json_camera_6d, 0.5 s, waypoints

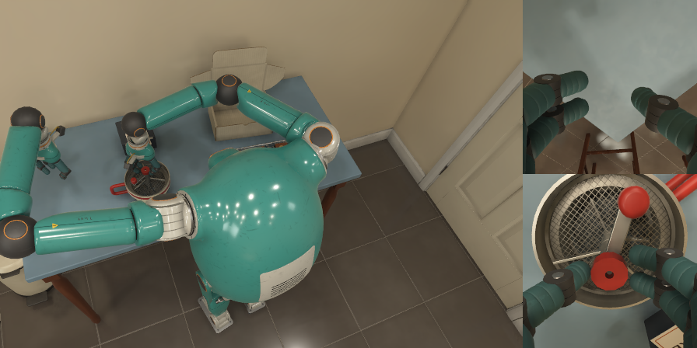R -387 -15 1366, -11 54 83, -95 -30 7, 28, tips 0 -23 146, 12 22 146, -12 23 147. L -604 -7 1208, -13 52 84, 88 45 -14, 32, tips 0 25 146, 12 -24 147, -12 -24 147. Base. Camera 2129, 11 -53 -84
{"right": {"position": [-0.387, -0.015, 1.366], "rotation": [-0.294, 0.785, -0.545, -0.950, -0.304, 0.074], "gripper": 0.028, "thumb": [0.000, -0.023, 0.146], "index": [0.012, 0.022, 0.146], "middle": [-0.012, 0.023, 0.147]}, "left": {"position": [-0.604, -0.007, 1.208], "rotation": [0.449, -0.726, 0.521, 0.884, 0.446, -0.141], "gripper": 0.032, "thumb": [0.000, 0.025, 0.146], "index": [0.012, -0.024, 0.147], "middle": [-0.012, -0.024, 0.147]}, "base": [0.000, 0.000, 0.000]}

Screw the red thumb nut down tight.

{"right": {"position": [-0.388, -0.016, 1.368], "rotation": [0.719, 0.622, -0.311, -0.687, 0.569, -0.452], "gripper": 0.029, "thumb": [0.000, -0.023, 0.146], "index": [0.012, 0.022, 0.146], "middle": [-0.012, 0.023, 0.146]}, "left": {"position": [-0.604, -0.007, 1.208], "rotation": [0.449, -0.726, 0.522, 0.884, 0.445, -0.141], "gripper": 0.032, "thumb": [0.000, 0.025, 0.146], "index": [0.012, -0.024, 0.147], "middle": [-0.012, -0.024, 0.147]}, "base": [0.000, 0.000, 0.000]}
